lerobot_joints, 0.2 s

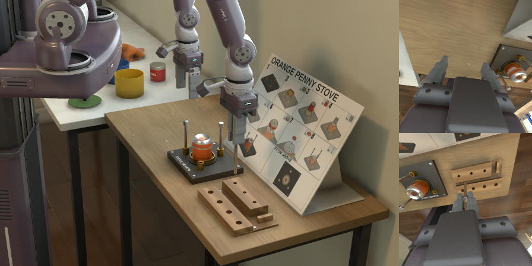R joints -6 39 26 93 -1 22 -19, 452 -146 174, 0 -1 -100, 44 -90 0, 13. L joints 10 10 70 93 0 7 16, 320 235 142, 1 0 -100, 44 -90 0, 80. Torso joints 854. Base. Camera 379 -1568 877, -1 90 -44, 100 2 1
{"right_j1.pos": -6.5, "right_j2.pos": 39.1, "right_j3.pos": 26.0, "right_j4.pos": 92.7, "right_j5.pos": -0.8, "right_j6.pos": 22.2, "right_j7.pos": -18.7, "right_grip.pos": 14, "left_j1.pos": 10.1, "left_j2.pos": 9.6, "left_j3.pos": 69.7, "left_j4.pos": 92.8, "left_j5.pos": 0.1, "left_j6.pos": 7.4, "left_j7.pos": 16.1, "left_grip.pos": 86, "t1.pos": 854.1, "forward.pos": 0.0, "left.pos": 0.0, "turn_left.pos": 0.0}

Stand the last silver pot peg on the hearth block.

{"right_j1.pos": -13.4, "right_j2.pos": 35.4, "right_j3.pos": 28.3, "right_j4.pos": 97.7, "right_j5.pos": 0.3, "right_j6.pos": 19.0, "right_j7.pos": -12.8, "right_grip.pos": 8, "left_j1.pos": 10.1, "left_j2.pos": 9.6, "left_j3.pos": 69.7, "left_j4.pos": 92.8, "left_j5.pos": 0.3, "left_j6.pos": 7.4, "left_j7.pos": 15.9, "left_grip.pos": 86, "t1.pos": 854.1, "forward.pos": 0.1, "left.pos": -0.1, "turn_left.pos": 0.0}
